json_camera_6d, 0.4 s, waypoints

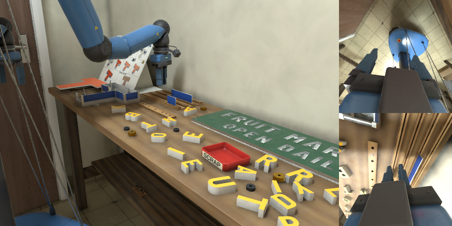R -35 -135 1254, 0 95 32, 51 -27 81, 18. L -678 -138 1235, 1 95 31, 95 10 -31, 94. Base. Camera 360, -1 -95 -32
{"right": {"position": [-0.035, -0.135, 1.254], "rotation": [-0.857, -0.159, 0.490, 0.515, -0.273, 0.813], "gripper": 0.018}, "left": {"position": [-0.678, -0.138, 1.235], "rotation": [0.326, -0.300, 0.897, 0.945, 0.096, -0.312], "gripper": 0.094}, "base": [0.000, 0.000, 0.000]}

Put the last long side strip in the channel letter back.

{"right": {"position": [0.056, -0.122, 1.256], "rotation": [-0.607, -0.248, 0.755, 0.795, -0.196, 0.575], "gripper": 0.022}, "left": {"position": [-0.678, -0.138, 1.236], "rotation": [0.326, -0.300, 0.897, 0.945, 0.096, -0.311], "gripper": 0.094}, "base": [0.000, 0.000, 0.000]}
